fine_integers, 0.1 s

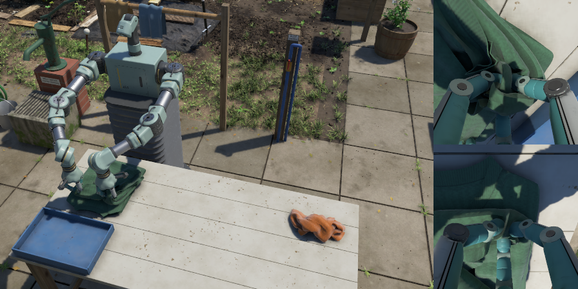R 638 -88 73, -1 0 -100, -51 -86 1, 5, tips 0 -10 144, 5 8 143, -12 3 144. L 632 82 80, -4 0 -100, 50 87 -2, 6, tips 0 11 143, 8 -2 143, -9 -10 143. Base. Camera 1668 872 1523, -71 -19 -68, -26 97 1
63760,-8843,7281,30262,-8239,-167,487,0,-1003,14393,485,769,14295,-1167,348,14369,63201,8203,7994,-7987,-29959,141,585,0,1085,14350,800,-227,14283,-890,-1030,14318,0,0,0

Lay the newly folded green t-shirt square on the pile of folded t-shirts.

64649,-8838,6519,30292,-8241,30,2906,0,1667,12501,-2204,-1273,11433,2203,-1269,11480,63901,8214,7335,-7994,-30013,104,2679,0,-1455,12577,-2301,1278,11409,2028,1138,11483,-1,0,0
